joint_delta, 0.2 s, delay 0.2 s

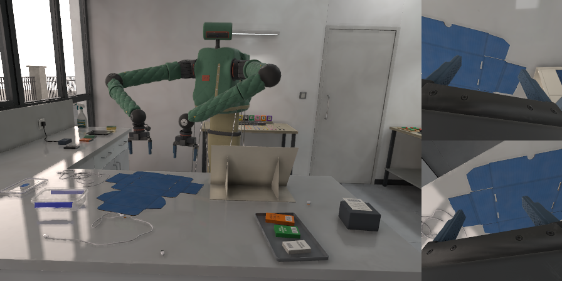R joints 77 46 -104 104 73 -63 51, 735 -190 143, 7 9 -99, -21 97 7, 110. L joints 88 32 -121 107 77 -58 87, 677 75 135, 1 -4 -100, -14 99 -4, 110. Torso joints 907. Base. Camera 2007 823 590, -89 -39 -23, -41 91 2

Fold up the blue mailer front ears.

R497502496494529464522500 B500500500
